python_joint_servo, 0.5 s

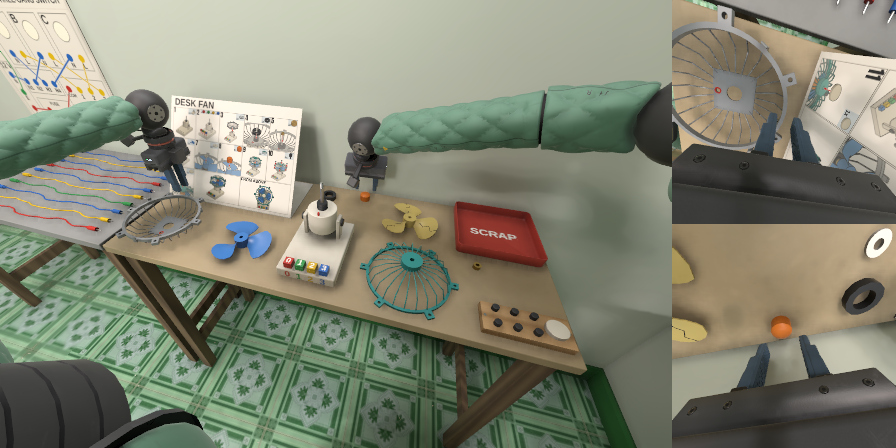R joints 102 6 -110 87 -102 65 -101, 839 206 52, 41 5 -91, -13 99 0, 42. L joints 118 90 -117 105 90 -91 -68, 605 694 82, 0 0 -100, 99 12 0, 20. Torso joints 521. Camera 140 38 509, 71 27 -65, 36 -93 0
right.servo_j([1.786, 0.110, -1.924, 1.526, -1.776, 1.139, -1.767])
right.gripper.move(0.042)
left.servo_j([2.060, 1.577, -2.043, 1.840, 1.568, -1.580, -1.189])
left.gripper.move(0.020)
torso.move(0.521)

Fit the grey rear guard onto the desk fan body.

right.servo_j([1.773, 0.103, -1.935, 1.521, -1.788, 1.142, -1.729])
left.servo_j([2.060, 1.576, -2.044, 1.839, 1.569, -1.579, -1.190])
